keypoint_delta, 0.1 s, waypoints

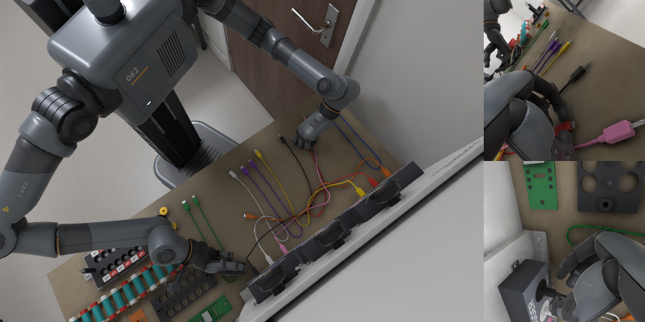R -71 839 -21, 99 11 -13, -13 99 -11, 25, tips 17 27 123, 25 68 124, 6 67 124, -13 41 62. L 146 910 374, 4 98 -20, 82 9 56, 3, tips 17 -31 107, 25 -55 109, 6 -44 75, -13 -40 66. Base. Camera 911, -7 94 33, 100 8 0

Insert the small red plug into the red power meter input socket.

R517462541501499507498506498t500500501i500500500m500501500r500500503 L498471497497500498504501503t501493497i499507496m500500495r500500495 B500500501
